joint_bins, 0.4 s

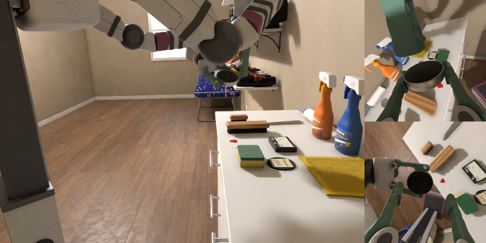R joints 34 27 88 -128 102 -152, 503 -165 267, 22 41 -88, -12 -89 -45, 93. L joints 54 -10 44 61 -78 91, 522 -124 211, -9 -88 -46, -97 19 -16, 73. Torso joints 937. Camera -143 -698 329, 60 75 -29, 77 -63 -4

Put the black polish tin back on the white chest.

125 106 114 107 114 112 237 127 128 130 127 128 129 163 128
